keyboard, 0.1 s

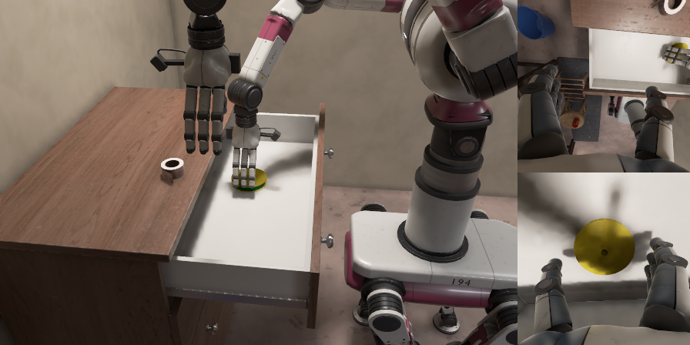R -44 706 1108, 0 100 0, -14 0 -99, 126, tips 0 -75 145, 23 74 147, 0 74 147, -23 74 147. L -88 368 725, 0 100 0, 14 0 99, 126, tips 0 76 145, 23 -74 147, 0 -74 147, -23 -74 147. Camera 755, -1 55 84, 100 2 0

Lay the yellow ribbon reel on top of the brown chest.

-
